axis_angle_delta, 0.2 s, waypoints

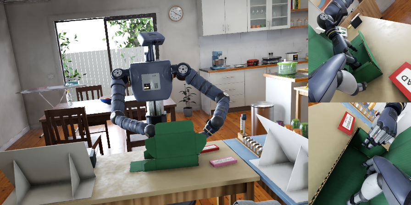R 506 100 13, 1 -1 -100, 1 100 -1, 69, tips 14 -9 124, 15 105 124, 6 44 74, -10 40 66, -21 39 59. L 471 234 43, 7 -18 -98, -11 98 -19, 29, tips 15 -25 125, 24 -69 126, 7 -69 125, -10 -39 67, -21 -39 59. Base. Camera 1851 112 659, -98 -6 -21, -4 99 -9

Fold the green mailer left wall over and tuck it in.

right position: -0.1 -0.3 -1.7; rotation: 0.53 0.77 0.36 1.1; gripper: 5.4; thumb: 0.1 1.5 0.3; index: 0.2 0.0 0.0; middle: 0.0 0.0 0.0; ring: 0.0 0.1 -0.1; little: 0.1 0.0 -0.1
left position: -0.1 0.2 -1.8; rotation: 0.24 0.97 -0.09 2.6; gripper: 2.1; thumb: 0.0 -0.6 0.0; index: 0.0 0.5 0.0; middle: 0.0 0.1 0.0; ring: 0.0 -0.1 0.1; little: 0.0 0.0 0.0
